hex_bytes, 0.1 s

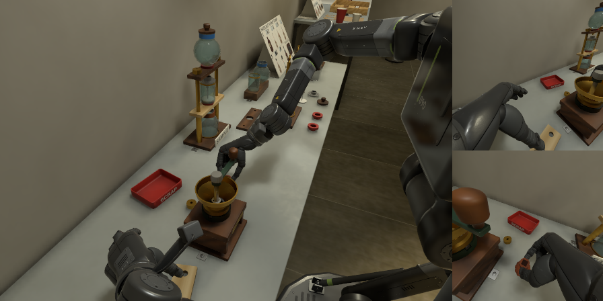R 18 577 670, -15 91 -40, -93 0 36, 9, tips 15 29 124, 16 61 125, 7 45 62, -10 42 56, -22 42 51. L -123 487 339, 20 83 53, 80 17 -57, 96, tips 15 12 123, 21 -106 124, 4 -106 125, -13 -107 122, -28 -104 102. Base. Camera 650, 1 58 81, 100 -2 0

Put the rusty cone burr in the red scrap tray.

8678FE7D17D97FF856FFF800800800800800800800800800800800800800800800800800800800800800000800800800800800800800800800800800800800800800800800800
